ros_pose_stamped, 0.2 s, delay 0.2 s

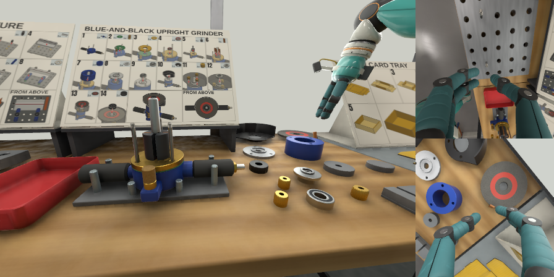R 591 -399 99, 12 21 -97, 77 -64 -5, 38, tips 0 -16 145, 12 27 148, -12 51 148. L 373 452 195, 0 0 -100, 98 -17 0, 19, tips 0 19 145, 12 -18 146, -12 -18 147. Base. Head -6 16. Camera 190 -10 147, 96 -10 -27, -11 -99 0
right_pose: {position: {x: 0.5914, y: -0.3990, z: 0.0993}, orientation: {x: -0.899, y: -0.419, z: -0.100, w: 0.072}}
right_gripper: {position: 0.0382}
right_thumb: {thumb_x: 0.0000, thumb_y: -0.0160, thumb_z: 0.1453}
right_index: {index_x: 0.0115, index_y: 0.0271, index_z: 0.1476}
right_middle: {middle_x: -0.0115, middle_y: 0.0515, middle_z: 0.1484}
left_pose: {position: {x: 0.3726, y: 0.4523, z: 0.1948}, orientation: {x: 0.766, y: 0.643, z: 0.002, w: 0.000}}
left_gripper: {position: 0.0192}
left_thumb: {thumb_x: 0.0000, thumb_y: 0.0186, thumb_z: 0.1451}
left_index: {index_x: 0.0115, index_y: -0.0177, index_z: 0.1465}
left_middle: {middle_x: -0.0115, middle_y: -0.0177, middle_z: 0.1467}
base: {forward: 0.0000, left: 0.0000, turn_left: 0.000}
head: {pan: -0.107, tilt: 0.276}

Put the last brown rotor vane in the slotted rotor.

right_pose: {position: {x: 0.6075, y: -0.4024, z: 0.0902}, orientation: {x: -0.862, y: -0.504, z: 0.038, w: 0.027}}
right_gripper: {position: 0.0394}
right_thumb: {thumb_x: 0.0000, thumb_y: -0.0156, thumb_z: 0.1451}
right_index: {index_x: 0.0115, index_y: 0.0233, index_z: 0.1475}
right_middle: {middle_x: -0.0115, middle_y: 0.0591, middle_z: 0.1469}
left_pose: {position: {x: 0.3725, y: 0.4524, z: 0.1948}, orientation: {x: 0.766, y: 0.643, z: 0.002, w: 0.001}}
left_gripper: {position: 0.0193}
left_thumb: {thumb_x: 0.0000, thumb_y: 0.0195, thumb_z: 0.1451}
left_index: {index_x: 0.0115, index_y: -0.0185, index_z: 0.1465}
left_middle: {middle_x: -0.0115, middle_y: -0.0176, middle_z: 0.1468}
base: {forward: 0.0000, left: -0.0001, turn_left: 0.000}
